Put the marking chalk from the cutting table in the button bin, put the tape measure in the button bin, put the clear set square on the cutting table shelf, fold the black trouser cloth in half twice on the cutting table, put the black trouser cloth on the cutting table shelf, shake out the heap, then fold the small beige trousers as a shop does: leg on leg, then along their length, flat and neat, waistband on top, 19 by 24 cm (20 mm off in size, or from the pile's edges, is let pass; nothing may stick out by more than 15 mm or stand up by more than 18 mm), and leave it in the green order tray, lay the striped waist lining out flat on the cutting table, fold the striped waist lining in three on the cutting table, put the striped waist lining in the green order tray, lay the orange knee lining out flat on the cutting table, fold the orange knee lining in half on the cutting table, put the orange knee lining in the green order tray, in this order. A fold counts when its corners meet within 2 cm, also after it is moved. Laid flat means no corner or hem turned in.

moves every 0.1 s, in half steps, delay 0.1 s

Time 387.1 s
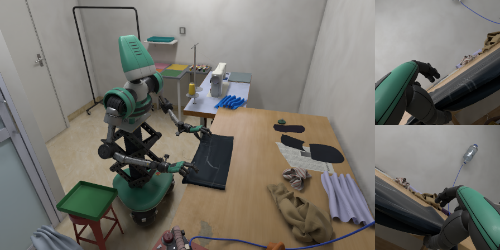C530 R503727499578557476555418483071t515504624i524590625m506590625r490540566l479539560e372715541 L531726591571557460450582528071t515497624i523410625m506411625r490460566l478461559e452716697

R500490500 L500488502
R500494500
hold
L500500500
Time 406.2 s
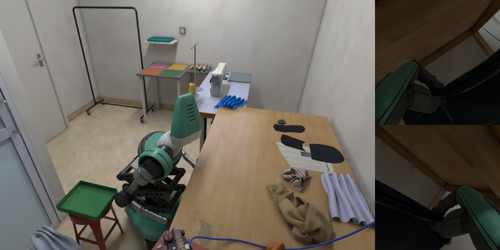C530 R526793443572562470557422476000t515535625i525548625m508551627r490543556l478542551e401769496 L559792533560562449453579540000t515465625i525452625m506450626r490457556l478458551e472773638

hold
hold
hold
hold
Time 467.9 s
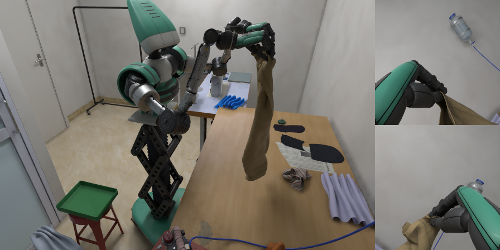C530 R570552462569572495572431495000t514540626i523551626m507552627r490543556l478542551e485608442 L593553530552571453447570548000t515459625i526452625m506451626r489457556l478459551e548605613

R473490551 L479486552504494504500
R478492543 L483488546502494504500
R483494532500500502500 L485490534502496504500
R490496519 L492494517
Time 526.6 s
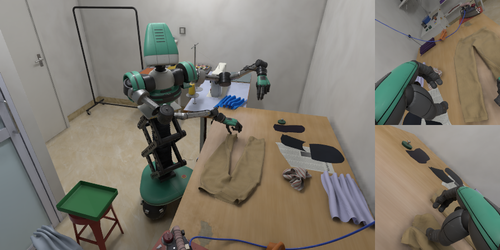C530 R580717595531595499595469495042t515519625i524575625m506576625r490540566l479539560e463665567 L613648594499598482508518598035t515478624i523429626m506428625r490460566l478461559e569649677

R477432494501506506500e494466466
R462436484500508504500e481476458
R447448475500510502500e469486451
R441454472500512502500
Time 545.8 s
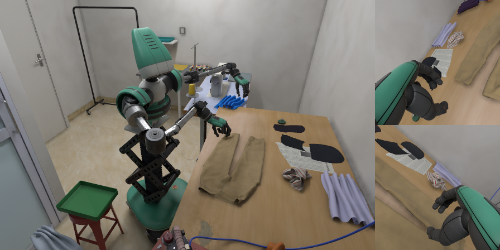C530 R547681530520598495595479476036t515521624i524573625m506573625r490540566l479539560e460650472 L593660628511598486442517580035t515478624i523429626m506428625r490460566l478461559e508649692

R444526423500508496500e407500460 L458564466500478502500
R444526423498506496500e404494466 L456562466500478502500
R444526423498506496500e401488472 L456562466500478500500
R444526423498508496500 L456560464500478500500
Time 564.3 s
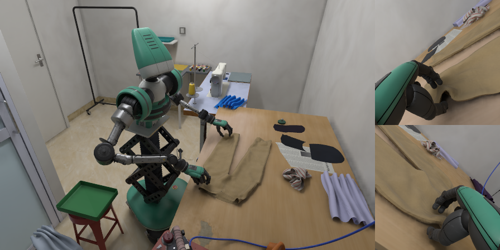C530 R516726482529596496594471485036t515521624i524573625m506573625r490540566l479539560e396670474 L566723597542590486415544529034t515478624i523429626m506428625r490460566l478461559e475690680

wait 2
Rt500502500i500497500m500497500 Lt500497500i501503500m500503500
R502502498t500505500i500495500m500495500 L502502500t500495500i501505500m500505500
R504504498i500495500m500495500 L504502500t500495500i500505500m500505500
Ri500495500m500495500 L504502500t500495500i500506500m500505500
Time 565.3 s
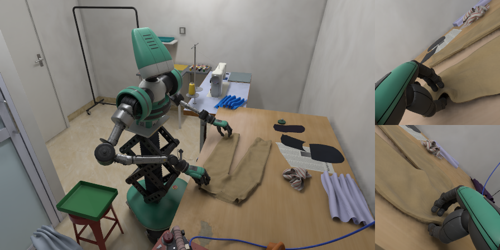C530 R516727482529596496595471485021t515528624i524564625m506564625r490540566l479539560e397670474 L567724596542590486415544529017t515470624i524438626m506437625r490460566l478461559e475690680

R504502500t500503500i500495500m500495500 L502500500t500495500i500506500m500505500
R504504500i500495500m500495500 L502502500t500495500i500506500m500505500
Rt500503501i500495500m500495500 L504502500t500495500i500506500m500505500
Rt500503501i500494500m500495500 Lt500495500i500507499m500505500
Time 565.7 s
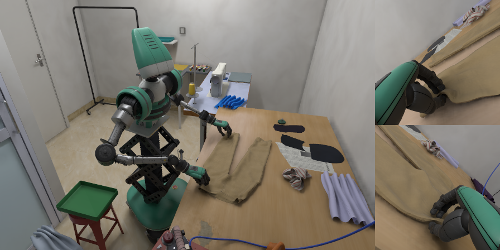C530 R517727482529596496594471485012t515531624i524558626m506558626r490540566l479539560e398671474 L568725596542590486415544529006t515465625i524445626m506443625r490460566l478461559e476691679

R502502500t500503501i500494500m500494500 Lt500495500i500507498m500505500
Rt500505500i500494500m500494500 Lt500494500m500506500
Rt500506500i500494499m500494500 Lt500492499m500507499
Rt500506499m500495499 Lt500491497i498503499m500504498
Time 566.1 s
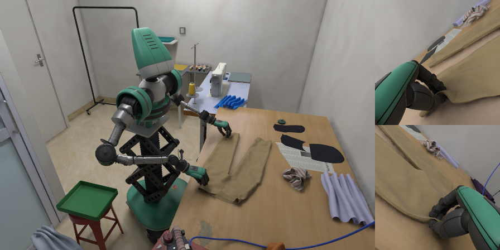C530 R517727482529596496595471485002t515535625i524552626m506552626r490540566l479539560e398671474 L568725596542590486415544529000t515463626i525450625m506447626r490460566l478461559e476691679

Rt500507500 Lt502479492i496509497m499509494r500500498l501500498
Rt501513496i498493498m499492496r500500499l500500499 Lt503469486i494514494m498514491r500500497
Rt502524491i496488495m498487493r500500497l500500497 Lt504467485i494516493m498516491l501500497
Rt503533485i494484493m498482490l501500497 Lr500500497
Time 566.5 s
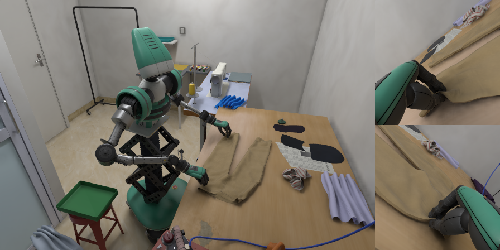C530 R517727482529596496594471485000t515537626i525549625m506551627r490540566l479539560e398671474 L568725596542590486415544529000t514462625i523450626m507448626r490460564l479461558e476691679

Rr500500497 Lr500500497l501500498
Rr500500497l501501497 Ll501500498
Li494512494r500500497l500500498
Rm498483490r500500497 Ll500500498
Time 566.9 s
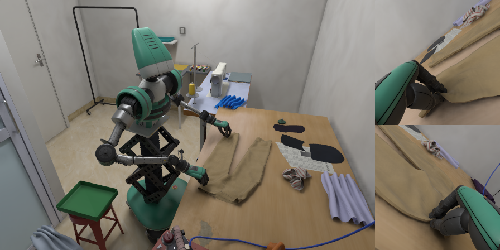C530 R517727482529596496594471485000t514537625i523548625m506550627r490540562l479539556e398671474 L568725596542590486415544529000t513461625i525453625m505448626r490460561l479461555e476691679

R502498498r500500497l500500498 L502494500i494511495r500499497l500500498
R502490498500502502500l500500498 L504486500502500502500l500499498e519490510
R504478498r500501497l500500498 L508474501503500506500r500499498e530484513
R506468497500504502500l500501498 L512466503503502508500r500499498l500499499
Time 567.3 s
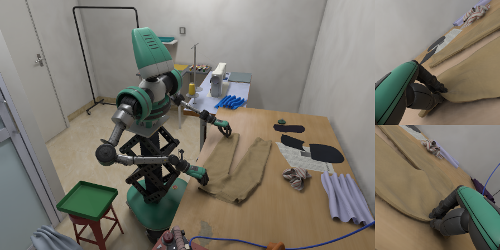C530 R518727482528596496595471485000t514537625i523548625m506550627r490540559l479540553e398671474 L568723596541590486415543529000t513461625i526454624m505448626r490459558l479460553e477690680

R508464497500504504500 L513460505503500508500l500499499
R506464497500504504500r499501499 L513458505503500506500r500499499
R510466495500504504500l500501499 L516462500503502508500r499498499l500499499
R513470493500506504500r499501499 L522466496503504508500
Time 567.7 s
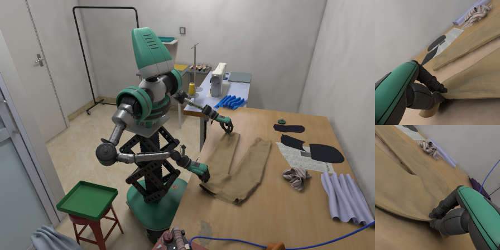C530 R519720481526596496595473482000t514537625i523548625m506550627r490541557l479541551e400669472 L571716597537592488413539530000t513461625i526454624m505448626r490458556l478459551e484686682

R515474492500508504500r500502499 L527466493503504508500
R517474492500510504500 L527468493503504508500
R517474492501510506500 L527468493503504508500
R517474492501508506500 L527468491503504508500
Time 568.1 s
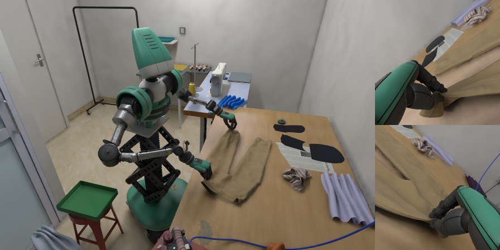C530 R522714479523597495594476477000t514537625i523548625m506550627r490543556l478542551e404670471 L576709596531595489411533533000t513461625i526454624m505448626r490457556l478458551e493684681

R519476490502508504500 L529472491503504508500
R523480488503508506500 L531476487503504508500
R527482485503510506500 L533480484501504508500
R529484485501510508500 L537482484501502508500
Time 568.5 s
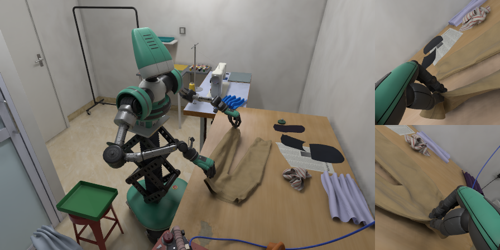C530 R526709477519598495594481471000t514537625i523548625m506550627r490543556l478542551e410673471 L582703594525596491411527536000t513461625i526454624m505448626r490457556l478458551e501682677

R531486485503510508500 L537486484503502506500
R531486485503508508500 L537484484503504506500
R531486485503508508500 L535484484503504506500
R531486485503510506500 L535484486503502506500
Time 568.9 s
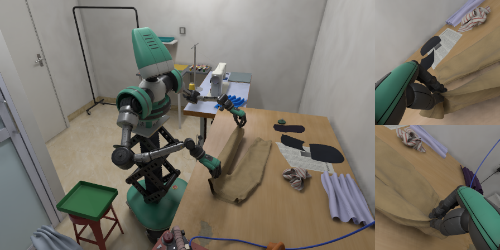C530 R532706474513599496592487464000t514537625i523548625m506550627r490543556l478542551e420676472 L589700590519598492410521539000t513461625i526454624m505448626r490457556l478458551e509682670

R531486485503510506500 L535486484503502506500
R529486485501508508500 L537484484503502506500
R525486487501508508500 L531486485503502506500
R519490490502506504500 L523490490502502504500
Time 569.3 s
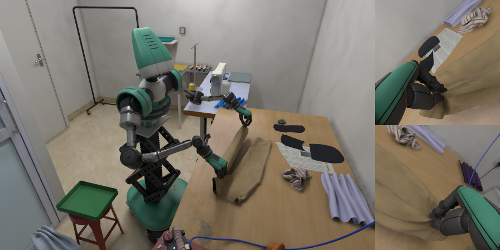C530 R539703471507600497590492458000t514537625i523548625m506549627r490543556l478542551e430677474 L596697587515599493410516541000t513461625i526454624m505448626r490457556l478458551e516680663

R512494495500504502500 L512494495
L504496500
R498496500500500500500
R498498500
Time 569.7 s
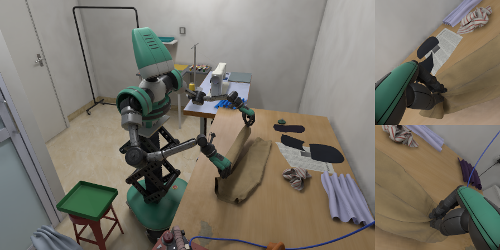C530 R541702469505600497589495455000t514537625i523548625m506549627r490543556l478542551e435676474 L600695585513599494410514542000t513461625i526454624m505448626r490457556l478458551e519679659

hold
hold
hold
hold
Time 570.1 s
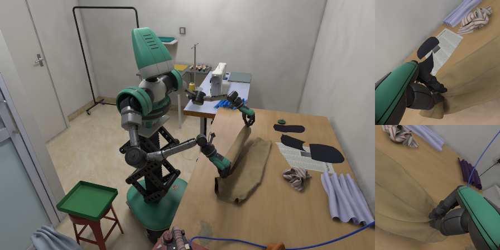C530 R541702469505600498589495455000t514537625i523548625m506549627r490543556l478542551e435676474 L600695585513599494410514542000t513461625i526454624m505448626r490457556l478458551e519679659

hold
hold
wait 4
R504500496500502502500 L506502497500500502500
R511502493502504502500 L515506492500500504500
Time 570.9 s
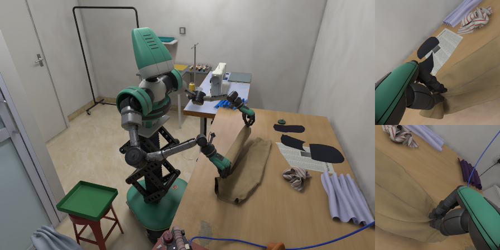C530 R541702469505600498589495455000t514537625i523548625m506549627r490543556l478542551e435676474 L600695585513599494410514542000t513461625i526454624m505448626r490457556l478458551e519679659

R519506490502506504500 L525510487503502506500
R523508490503506506500 L533512484505502506500
R527506487503508506500 L535514484505502506500
R527506487503508506500 L535514484503502506500
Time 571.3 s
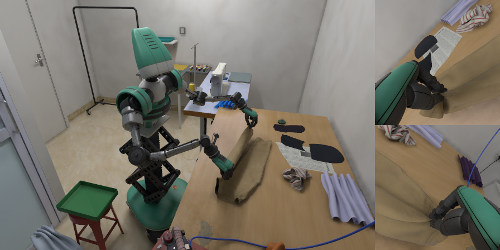C530 R545703467502600499588498452000t514537625i523548625m506549627r490543556l478542551e439676476 L604697583509600496410510542000t513461625i526454624m505448626r490457556l478458551e522678654

R525504487503508506500 L533514484503500506500
R525504487503508506500 L533514484503500506500
R525510487503508506500 L533516486503502506500
R525516487503506506500 L531518487
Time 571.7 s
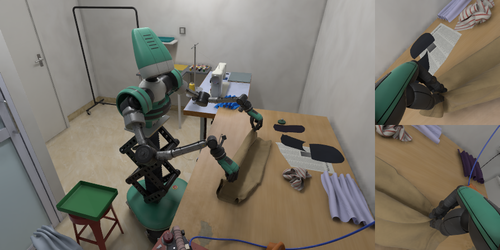C530 R549704465498600502585502447000t514537625i523548625m506549627r490543556l478542551e447675478 L610700580505600498410505543000t513461625i526454624m505448626r490457556l478458551e526676646

R525518487505506506500 L529520485
R525516487505506506500 L529520487500500500500
R525518487505506506500 L529520487500502500500
R525518487503506506500 L529522487
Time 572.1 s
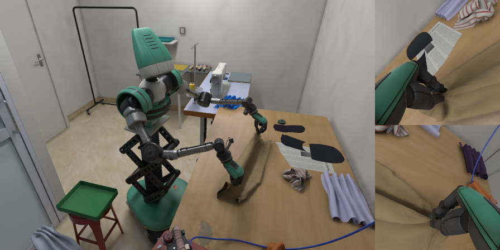C530 R555708462493600505582509443000t514538625i523548625m506549627r490543556l478542551e455673481 L618705576502600499410502544000t513461625i526454624m505448626r490457556l478458551e529673639

R523522490502506504500 L527524487
R521524492502506504500 L525526489
R517526490502506504500 L523528490
R515526490502506502500 L523530490
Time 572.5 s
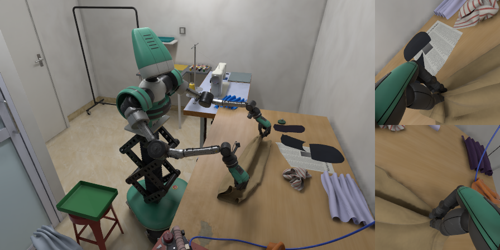C530 R560712460490599508579513440000t514538625i523548625m506549627r490543556l478542551e462671484 L623710574502600499411502545000t513461625i526454624m505448626r490457556l478458551e531670632

R515528492502506502500 L523528490500500498500
R515526492502506504500 L523526490
R513520493 L517524492
R510514495500504502500 L512516495500500498500
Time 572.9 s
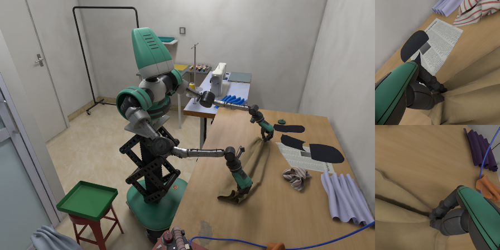C530 R563719458488599511576517437000t514538625i523548625m506549627r490543556l478542551e468669488 L629717571502600498411502545000t513461625i526454624m505448626r490457556l478458551e532666624

R504508498 L506508497
hold
hold
hold
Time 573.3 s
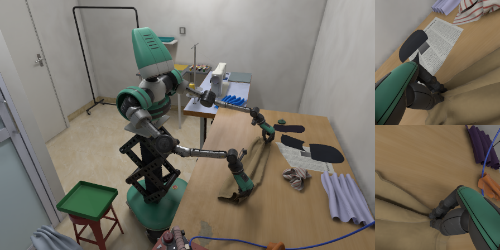C530 R565721457487598512574518435000t514538625i523548625m506549627r490543556l478542551e470667489 L630719570503600498411503545000t513461625i526454624m505448626r490457556l478458551e533664620

hold
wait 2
Rt504529487i496487494m498486491l500500501 L502498500t505471487i495509496m500513492r500500501
R502498500t502513494i500501500m500499496r500500503l501498502 Lt503488494i497497500m501501496r500501504l501501503
Rt501493498i501516501m500515498r500496505l500499504 L502498500t503509499i499483502m502486499r500503508l501502507
